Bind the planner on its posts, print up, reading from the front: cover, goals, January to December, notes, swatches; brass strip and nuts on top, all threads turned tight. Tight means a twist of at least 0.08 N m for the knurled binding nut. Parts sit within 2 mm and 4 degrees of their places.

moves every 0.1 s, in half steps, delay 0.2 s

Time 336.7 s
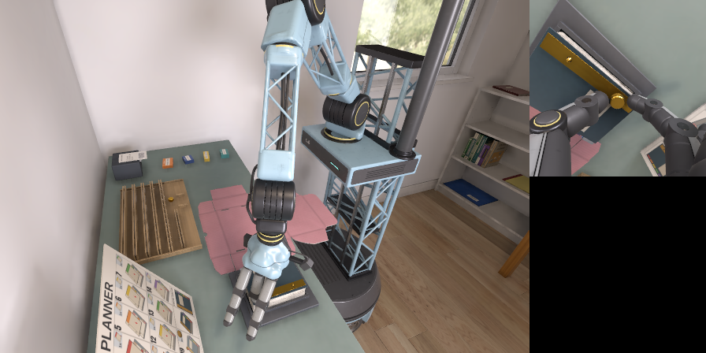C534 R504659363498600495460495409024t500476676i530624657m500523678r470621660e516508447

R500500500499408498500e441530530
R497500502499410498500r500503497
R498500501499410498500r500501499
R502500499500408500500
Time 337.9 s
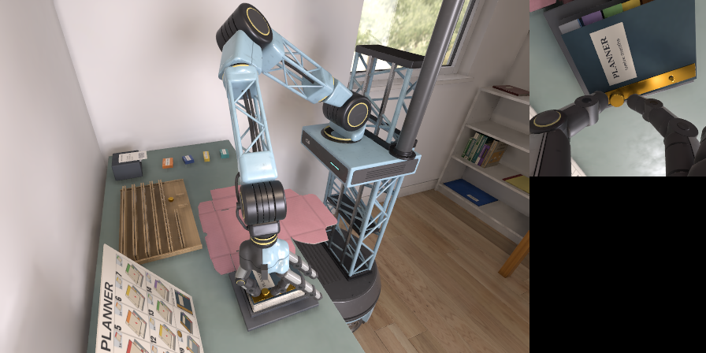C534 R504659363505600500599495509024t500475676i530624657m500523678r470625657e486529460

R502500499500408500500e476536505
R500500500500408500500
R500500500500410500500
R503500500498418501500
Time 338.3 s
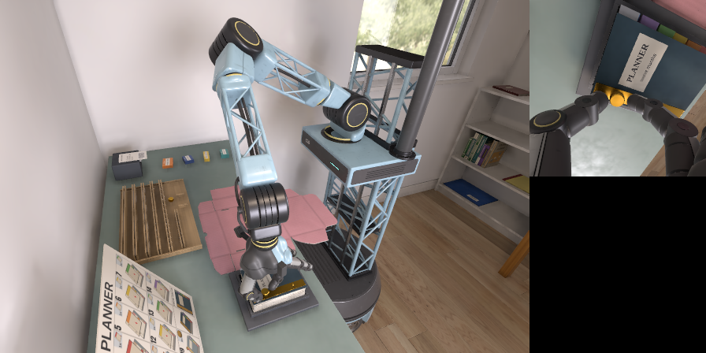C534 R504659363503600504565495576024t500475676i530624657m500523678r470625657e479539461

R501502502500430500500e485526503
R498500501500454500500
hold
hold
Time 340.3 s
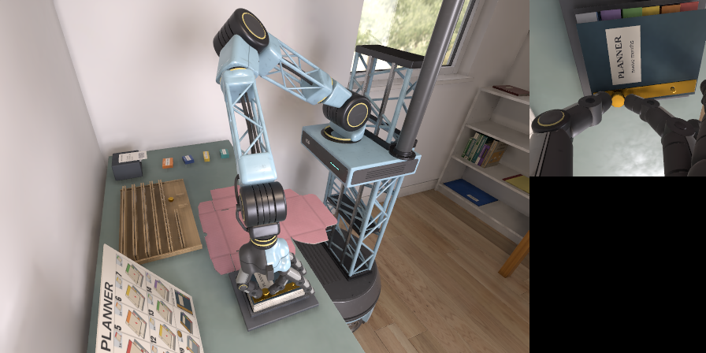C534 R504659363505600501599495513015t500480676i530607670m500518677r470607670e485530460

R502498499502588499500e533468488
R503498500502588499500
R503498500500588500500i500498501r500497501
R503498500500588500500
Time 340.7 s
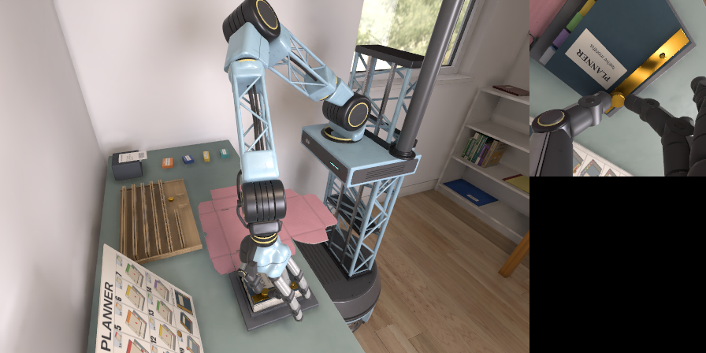C534 R504659363504600498586495449015t500480676i530599675m500518677r470598675e493522458

R502500499500588500500
R502500499500588500500e545470477
R502498499500588500500
R502500499500588500500
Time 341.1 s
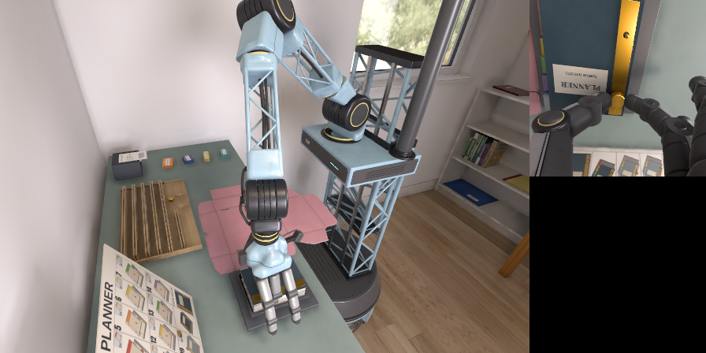C534 R504659363502600495537495407015t500480676i530598675m500518677r470595676e503514453

R503500498500588500500
R503500498500588500500
R502500499501588502500e549484472
R502500499501588502500
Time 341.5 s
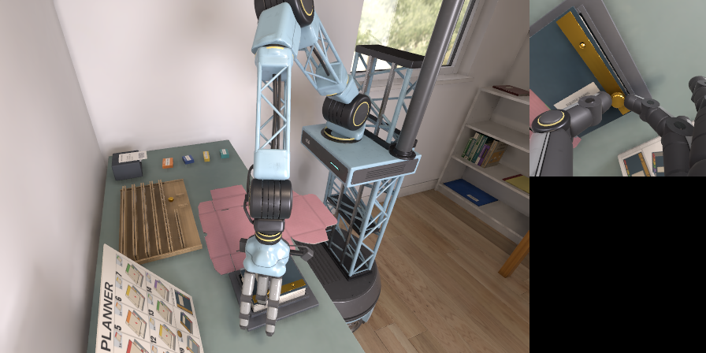C534 R504659363498600495464495407015t500480676i530598676m500518677r470595676e516508447

R502500499500588500500
R502500499500588500500
R502500499500588500500
R502502499501588502500
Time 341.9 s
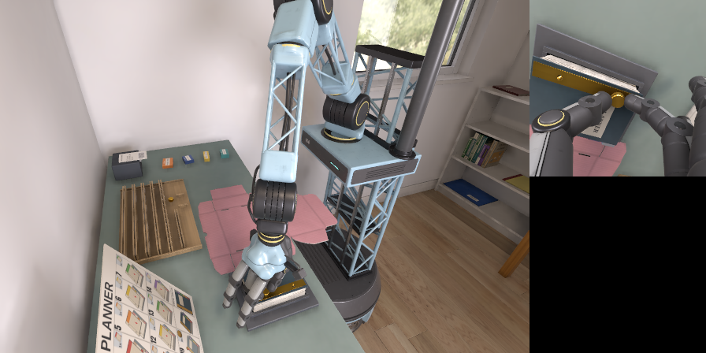C534 R504659363496600497419495442015t500480676i530598676m500518677r470595676e523506442

R502502499503588500500
R500500497503588500500
R499500498501588502500
R500502500501588502500e534504478
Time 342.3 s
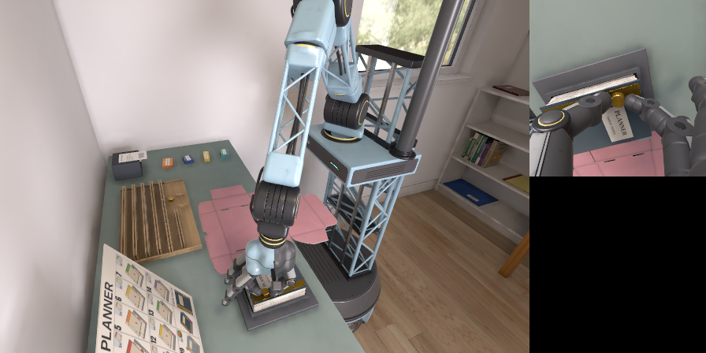C534 R504659363495600500400495505015t500481676i530598676m500519677r470595676e533505436

R500502500500588500500
R500502500500588500500
R500500500501588502500
R500500500501588502500
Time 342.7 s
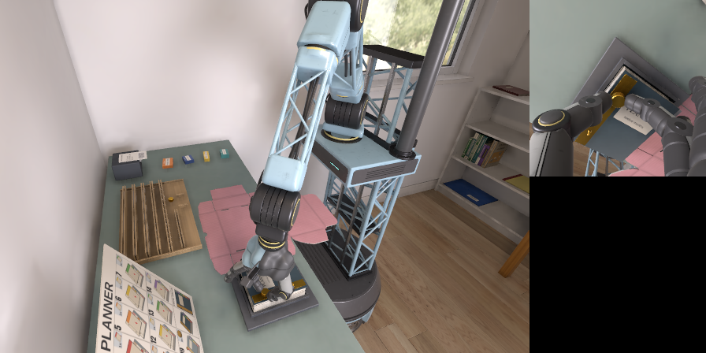C534 R504659363496600503424495565015t500481676i530598676m500519677r470595676e541505432

R500502500500588500500
R500500500500586500500
R500500500502578499500
R500500500502564499500
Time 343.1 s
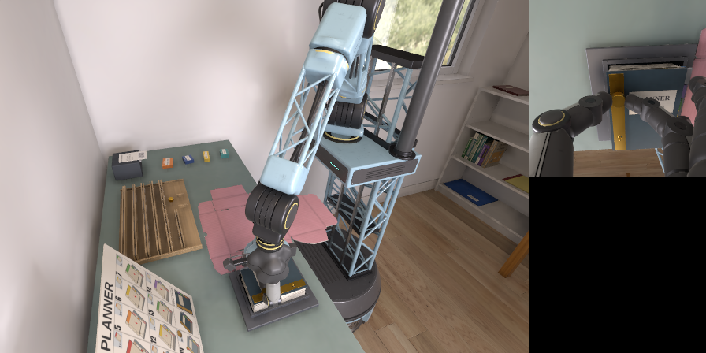C534 R504659363499600505481495598015t500481676i530598676m500519677r470595676e548507427

R500500500500536500500
hold
hold
R501500502500496500500t500506498i500499500m500491497
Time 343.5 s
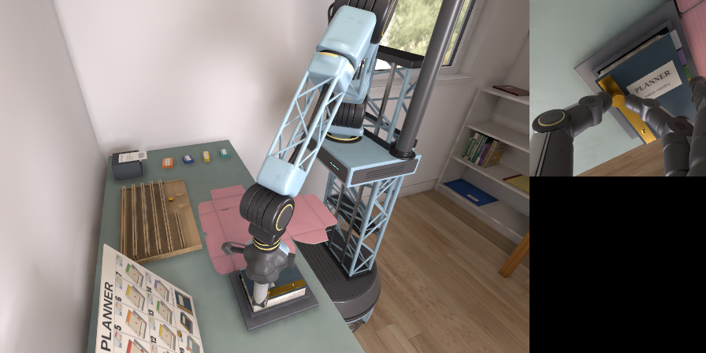C534 R504659363502600505527495596015t500481676i530598676m500519677r470595676e552508424

R501500502500490500500t500502499m500497499e492498503
R501500502500478500500t500499500i500501500m500501500e487498507
R500500500500462500500i500501500
R500500500500432500500t500499500m500501500
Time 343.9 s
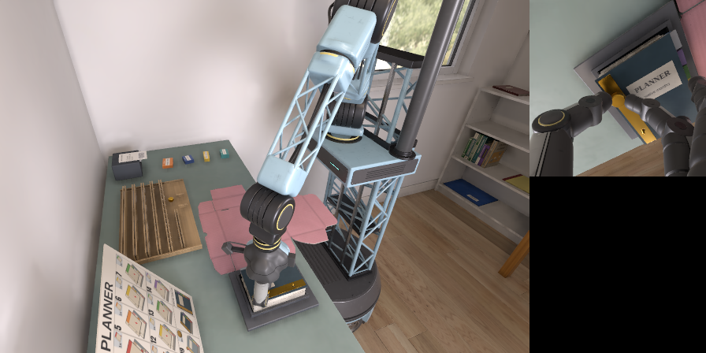C534 R504659363501600505524495597015t500480676i530596676m500519677r470595676e552508424

R500500500500404500500m500501500
R501500502498394501500t500498500m500502500
R501498502498392501500
R501498502500394500500i500502499m500501500r500502499e457492529
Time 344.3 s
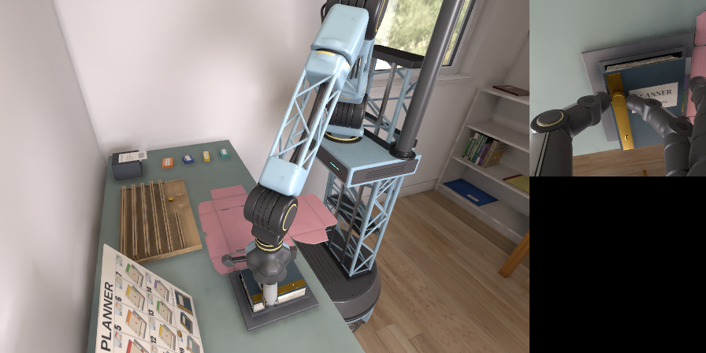C534 R504659363499600505476494597019t500479676i530598676m500521678r470595676e547507427

R498500501499396498500t500498500i500514492r500515492
R498500501499398498500i500516491r500517491
R501498502499398498500i500514491r500516490
R501498502500398500500i500508494r500515489
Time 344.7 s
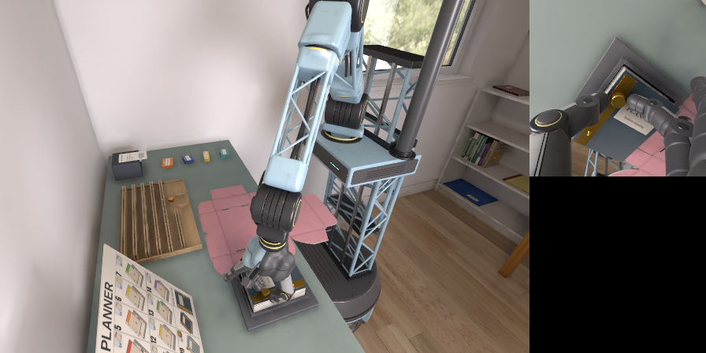C534 R504659363495600503414494550022t500477676i530602673m500522678r470599674e539505433

R500500503500400500500i500505496r500512491
R497502510502402499500i500505496
R496502515502402499500i500505496
R493502515502400499500i500505496
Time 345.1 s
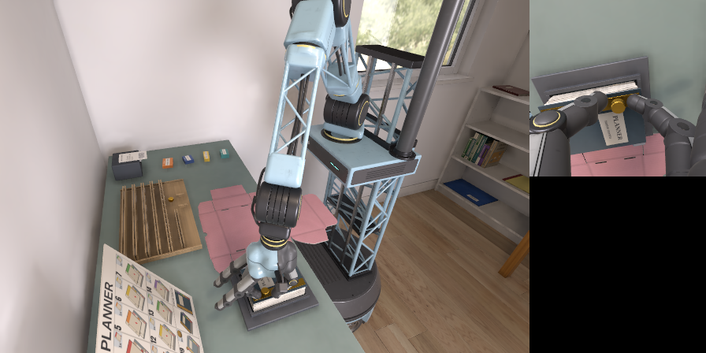C534 R505659361495600498405494468024t500475676i530616665m500522678r470622659e528505440

R494502512500402500500i500505496e435514537
R498500504499404498500i500504496
R500500500499406498500t500499500
R500500500500406500500i500504496r500501499
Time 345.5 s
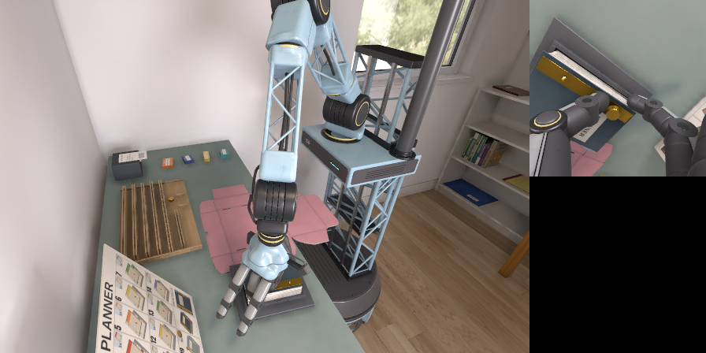C534 R504659363497600496443494418023t500476676i530621661m500522678r470623658e519507445

R496500501500408500500i500503497
R494502499500418500500i500503497
R492502499500436500500
R490504497500462500500t500502500i500503497
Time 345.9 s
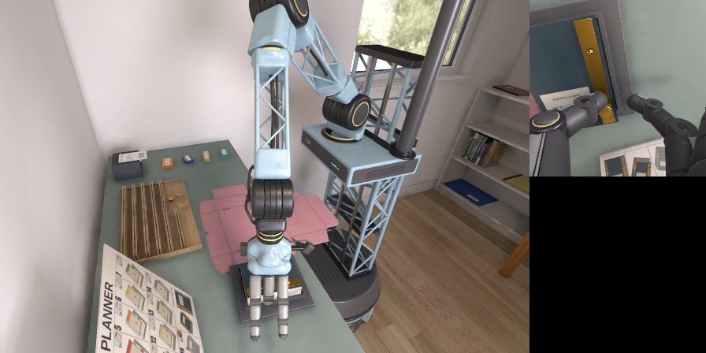C534 R505659363500600495510495401025t500474676i530620661m500522678r470624658e507511451

Rt500502500i500503497
Rt500502500i500503497
R488508494i500503498
Ri500508493m500499500
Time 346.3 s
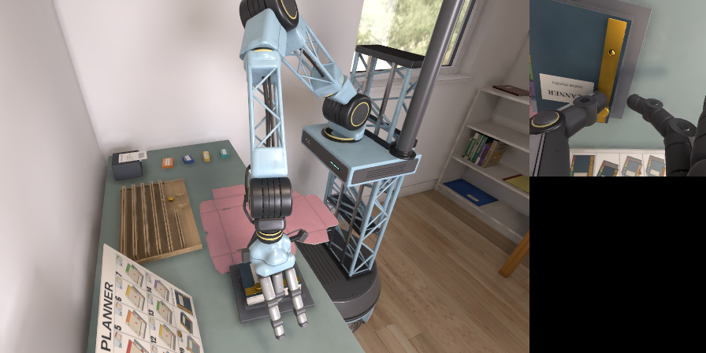C534 R506658364502600496540496408025t500474676i530617663m500522678r470624657e503514454

R488508494497500500500t500505500m500496500
R488508494496504501500t500504500
R488508494497508502500m500496500
R488508494498512501500t500505500m500496500
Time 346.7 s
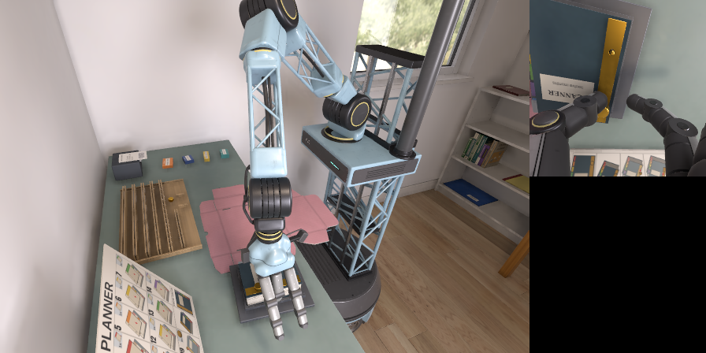C534 R506658364503600497539496408023t500474676i530622659m500521678r470624657e502514454

R491508494498526501500m500496500
R489506495498544501500t500505500e517492490
R491506494498566501500t500506500
R492504496498582501500t500506499
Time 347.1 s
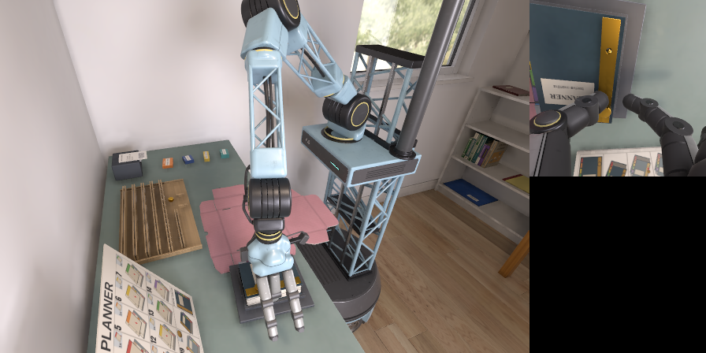C534 R505658364502600496528496404017t500476676i530624657m500516678r470624657e504513453

R495502496498590501500t500502499m500501500
R498502497498592501500t500505498i500499501m500496499r500499501
R500502500500592500500t500507498i500493506m500491497r500494505
R501500502501590502500t500509497m500487495r500493506
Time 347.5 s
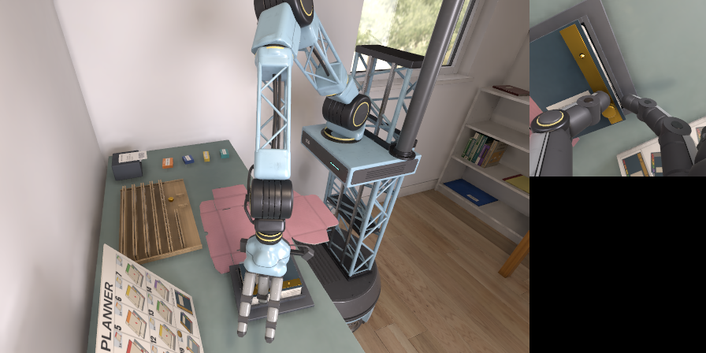C534 R504659363499600495464495407013t500479676i530624657m500515678r470624657e516508447

R500500500501590502500i500492506m500490496r500492506e547490473
R502500499500590500500t500505498i500492506m500495498r500492506
R500500500500590500500t500498502i500507494m500509504r500507494
R500498500501590502500i500510492
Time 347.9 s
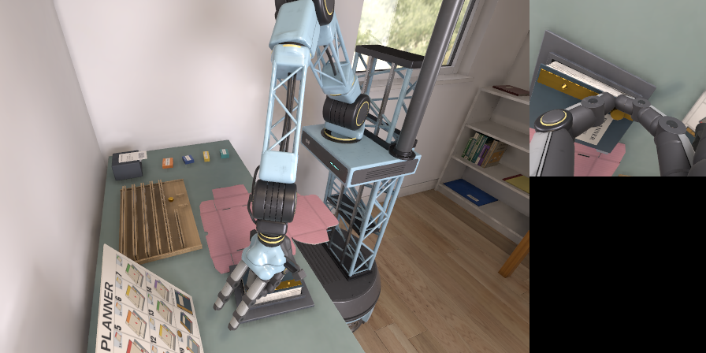C534 R504659363496600497418495443000t500485674i530617663m500505674r470617663e524506442

R500500500501590502500m500509503
R498502501501588502500m500507502
R498502504501590502500m500506502
R500502507503590500500m500506502
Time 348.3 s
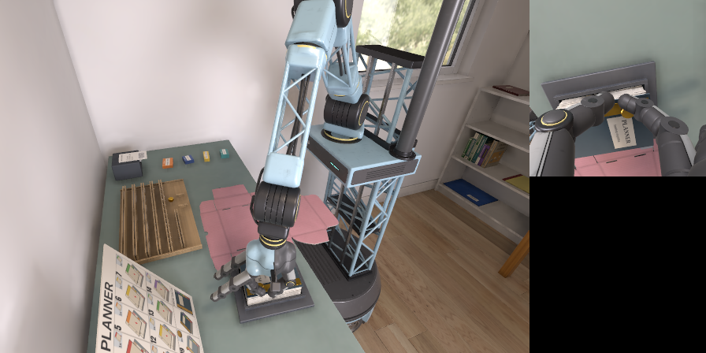C534 R504659362495600500401495515005t500483676i530624657m500511677r470624658e536505435

R503504510502590499500m500506502e528504480
R501504509502590499500m500507503
R500506510502592499500m500509504
R500506507502592499500m500512505
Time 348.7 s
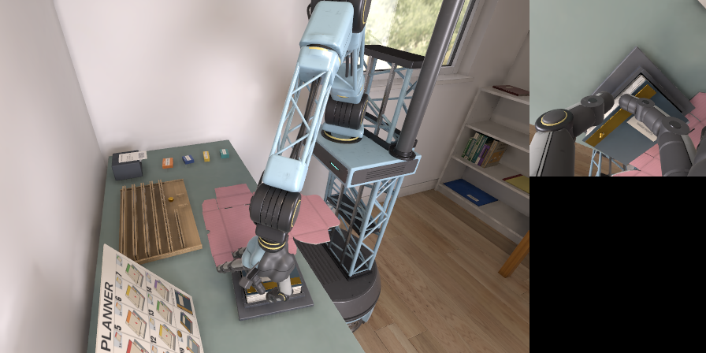C534 R504658362496600503426495567004t500483676i530625657m500511676r470624657e542506431

R499508506503590500500m500514505
R499508506501588502500m500515505
R499506506500578500500m500516505
R496504505500564500500m500515505
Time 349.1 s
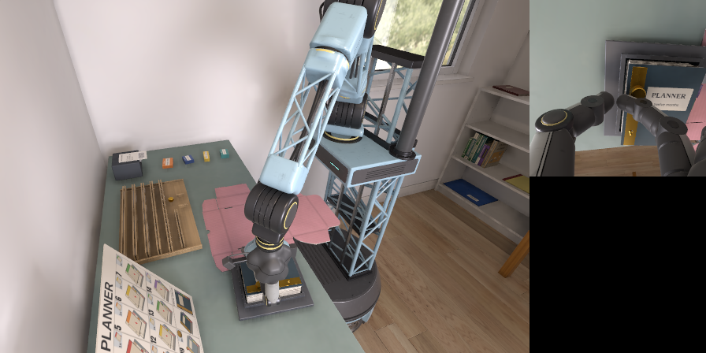C534 R504658362500600506493494600003t500483676i530625657m500510676r470624657e550507425

R497502502500538500500m500504501
Rm500497499
Rm500495498
Rm500494498
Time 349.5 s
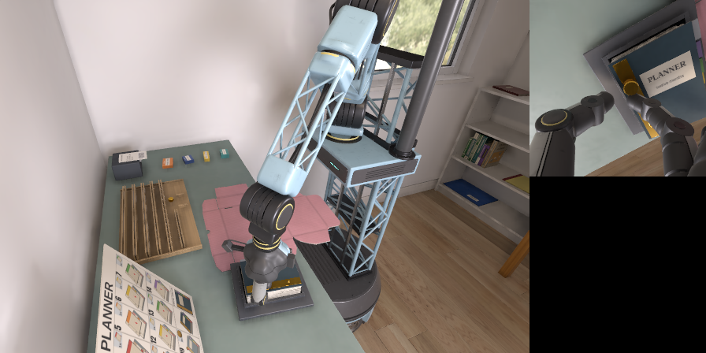C534 R504659363501600505532495595016t500483676i530625657m500523681r470624657e553508424

Rm500495499
hold
Rt500496500m500502500
R500498500t500493500m500507500
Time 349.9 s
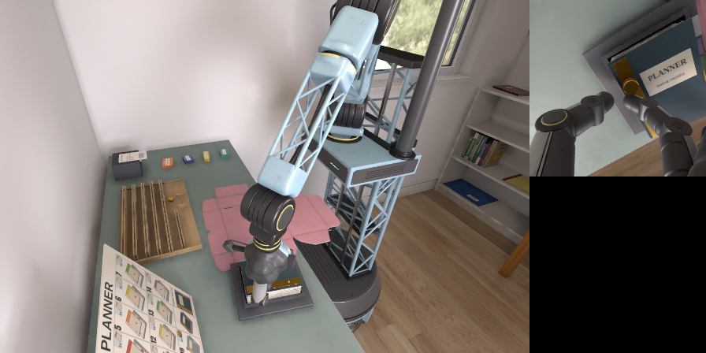C534 R504659363502600505532495595010t500483676i530625657m500517679r470624657e553508424

R500496500t500493500e508500497
R500496500e514500495
R500494500e512500496
R498490501
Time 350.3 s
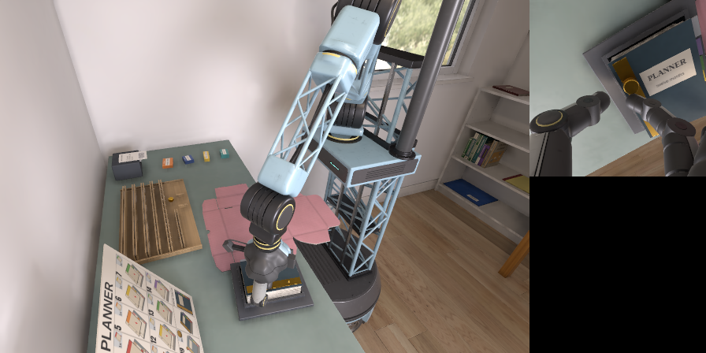C534 R504659363502600505532495595022t500476676i530625657m500522679r470624657e554508423

R500490500
hold
hold
hold
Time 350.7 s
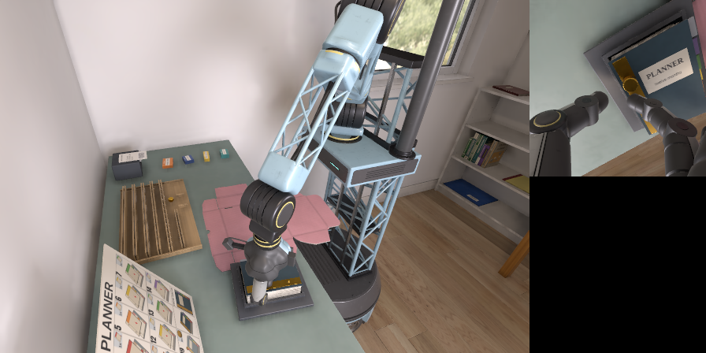C534 R504657363502600505532495595024t500475676i530625657m500523679r470624657e555508424

hold
R498498501
R498496501500498500500
R501494502500482500500
R503492500500462500500
R500492500500438500500
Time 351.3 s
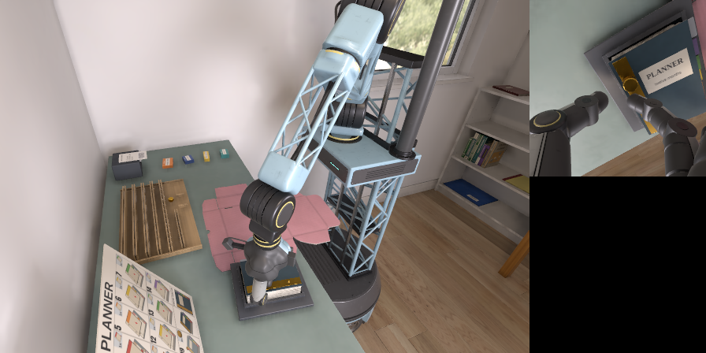C534 R504657363501600505531495595024t500475676i530625657m500523679r470624657e555508424

R500492500500420500500
R501492502500412500500
R496492501500410500500m500500499
R493492500499410498500m500499499
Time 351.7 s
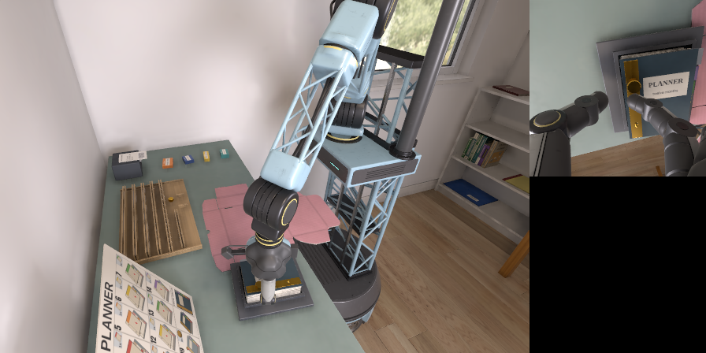C534 R504656363499600506489494599024t500475676i530625657m500523679r470624657e552506426

R498494501499410498500
R502494503498410501500
R501496504500410500500
R496498505499412498500
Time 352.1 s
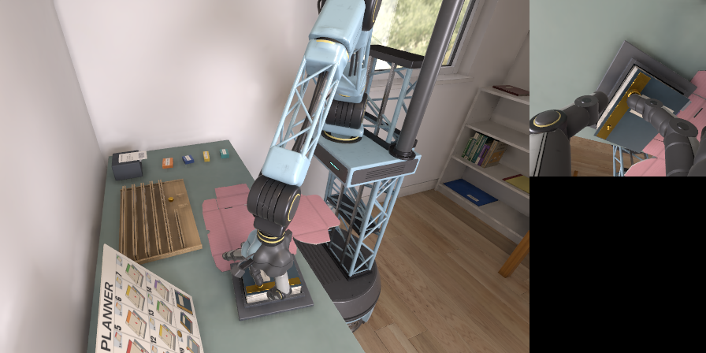C534 R504654363496600504423495564024t500475676i530625657m500522678r470624657e545503433

R496500508499412498500
R496498508500412500500e455496533
R496498505500412500500e452498532
R495500506499412498500
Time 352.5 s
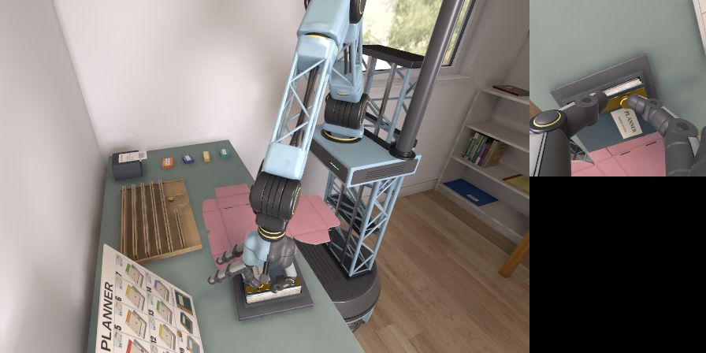C534 R503654364495600500400495503024t500475676i530625657m500522678r470624657e536502439

R496500508499410498500
R496500508499410498500
R496500508499412498500
R495500506499412498500
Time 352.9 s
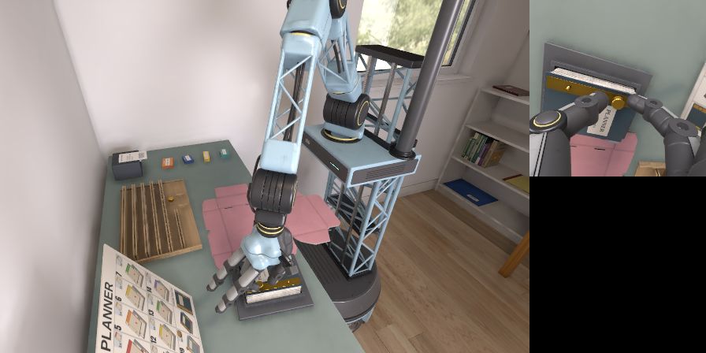C534 R502654365495600497421495440024t500475676i530625657m500522678r470624657e526502445

R496500505500412500500
R495500506500412500500
R496500508499412498500
R495500506499412498500
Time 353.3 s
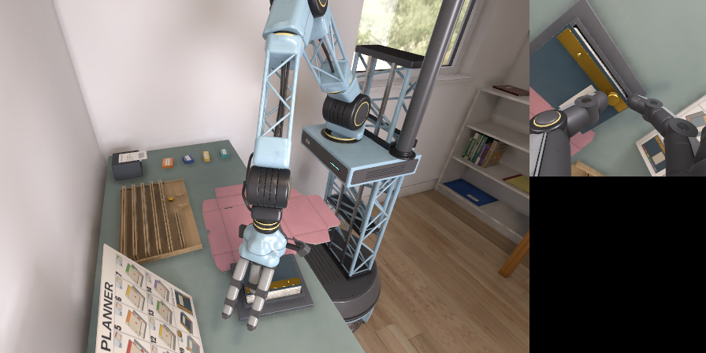C534 R502654366498600495467495406024t500475676i530625657m500522678r470624657e519503450

R495502506500410500500e442528532
R496500505500410500500
R495500506499414498500
R495500503499430498500
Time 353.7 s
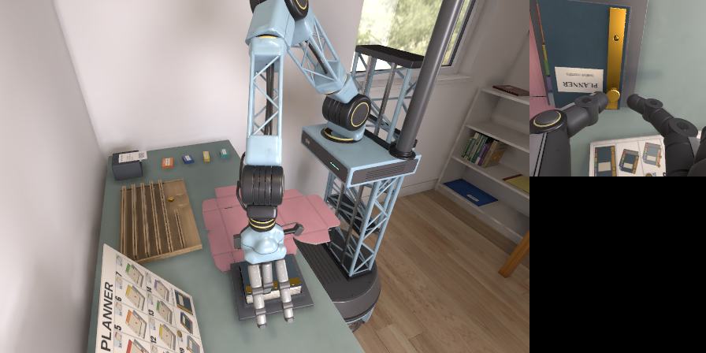C534 R501654368501600495533495406024t500475676i530625657m500522678r470624657e507508457

R497502502500450500500
R498500501500474500500
hold
hold
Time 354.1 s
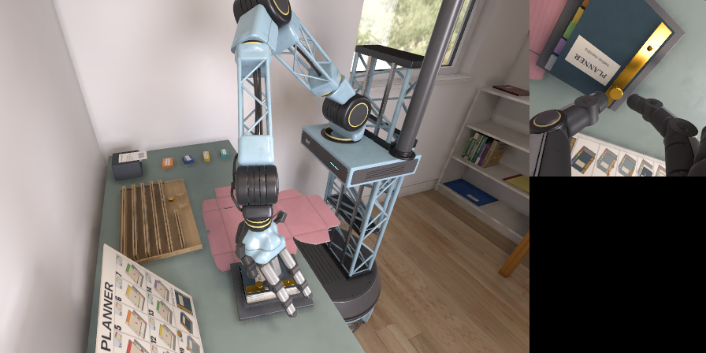C534 R500654369504600497578495437024t500475676i530625657m500522678r470624657e498514462

R501500502
R501502502
R500508500
R499514498
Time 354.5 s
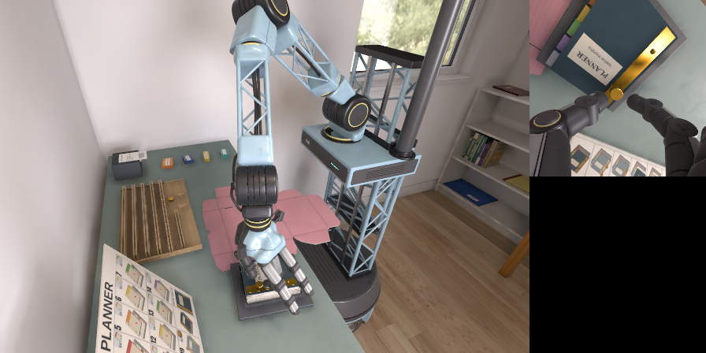C534 R500654369504600497578495438024t500475676i530625657m500522678r470624657e498514462

R497518500
R498518501
R501516502
R501512502
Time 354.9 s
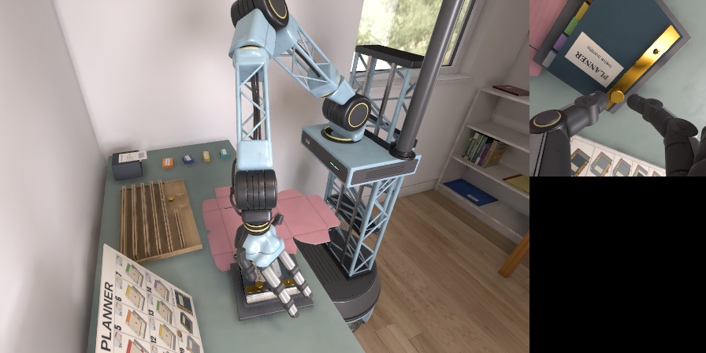C534 R500657369504600497578495438024t500475676i530625657m500522678r470624657e497515460

R500506500
hold
hold
hold
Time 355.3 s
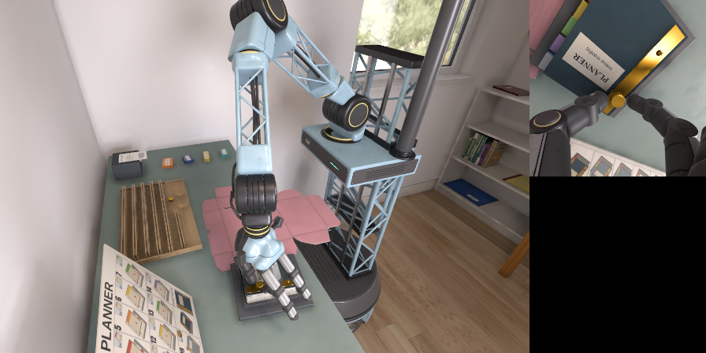C534 R500659369504600497578495438024t500475676i530625657m500522678r470624657e497516460

Rt500504500m500497500
R500500500500504500500t500505500m500495500
R500500500500508500500t500505500
R501498502500514500500t500502500m500495500
R501500502500526500500t500503499i500499501m500496499r500499501
R500500500500542500500t500506497i500495504m500491496r500494505
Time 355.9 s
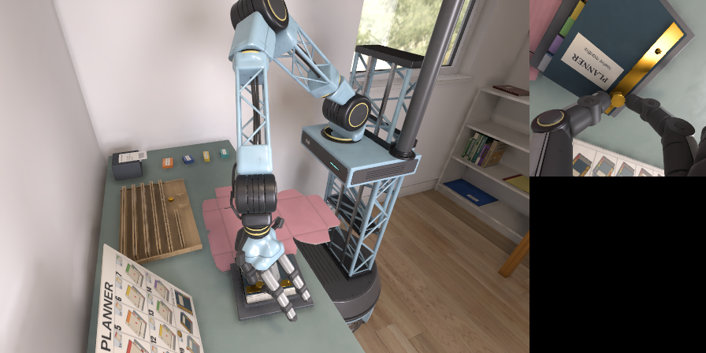C534 R500659369504600497575495435017t500479676i530625657m500519678r470624657e497516459

R500500500500562500500t500509496i500493506m500488494r500493506
R500500500500578500500i500493506m500488495r500492506
R501498502500584500500t500509497i500492506m500488496r500492506e542474477
R500498500501584502500i500492506r500492506
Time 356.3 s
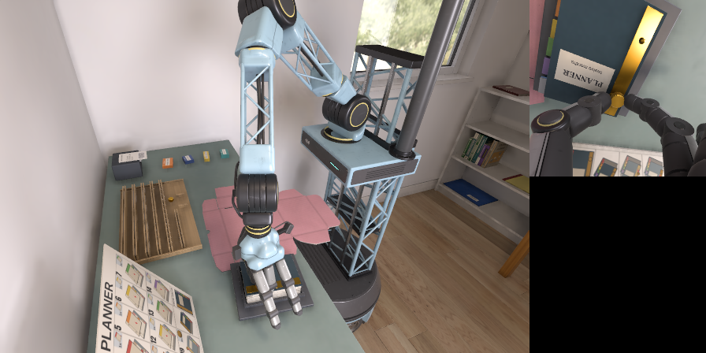C534 R500659369502600495539494408015t500480675i530619662m500518677r470618663e504511456

R500498500502584499500i500492506r500492505
R500498500500584500500i500492505r500492505
R500500500500586500500i500493504r500492505
R500498500501586502500r500492505
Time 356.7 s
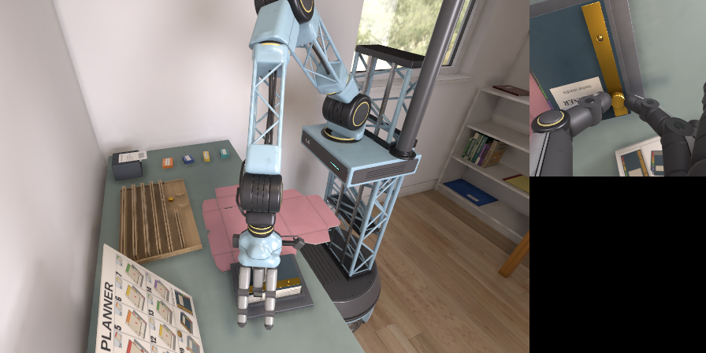C534 R500659369500600495485495401015t500480676i530610669m500518678r470608669e512507452

R500500500501584502500i500495503r500492504
R500500500501584502500i500494503
R502500499500584500500e541496475
R505500494500584500500r500497501
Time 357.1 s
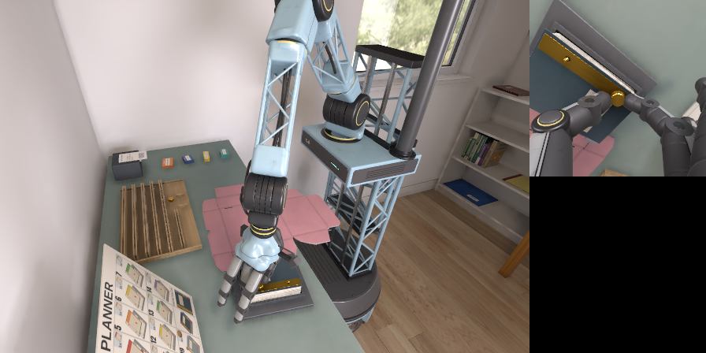C534 R499659369496600497429495430015t500479676i530603673m500518678r470599675e523504445

R504502492500586500500t500509497i500497501m500490496
R505504489498586501500t500507498i500496501m500493497r500498501
R502504496500584503500
R499504496501584502500t500505499i500498501m500496499
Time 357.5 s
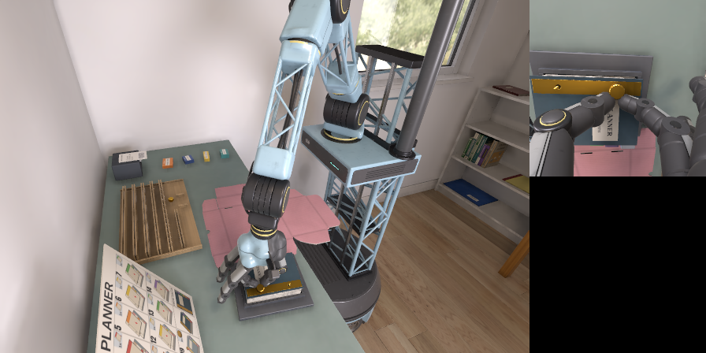C534 R500659369496600500401496486002t500485674i530597675m500510675r470595676e531503440

R498504494501586502500m500497499
R494506495501586502500
R491506494500586503500t500506499m500497499e526510474
R490506493500580503500e521510478
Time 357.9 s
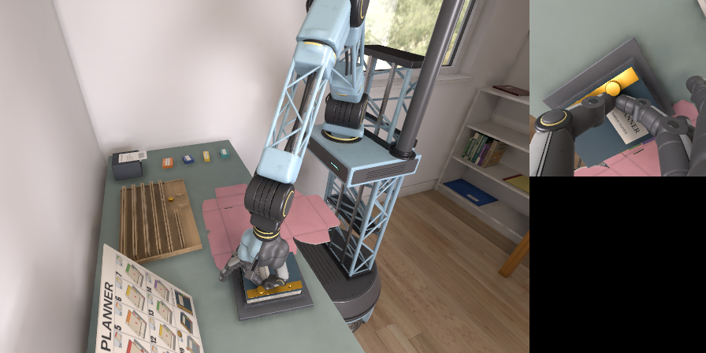C534 R501658369496600503412495547000t500486674i530594676m500507674r470595676e541503434

R490506493500550500500t500505499e513510483
R487506495500518500500t500496503i500530480m500508504r500528481
Rt500494503r500529481
R488506497t500493503i500521486r500520486
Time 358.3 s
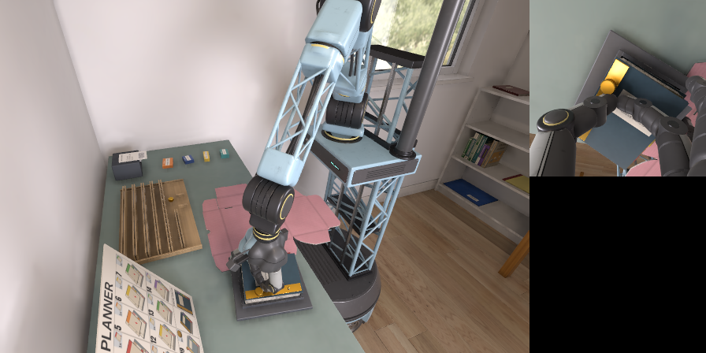C534 R502658369498600504441495581000t500488674i530602673m500508675r470602673e546504430

Ri500508494m500507503r500508494
R499502498500500500500t500494503i500503498m500508504
Rt500493502m500510504
Rt500494502m500510504
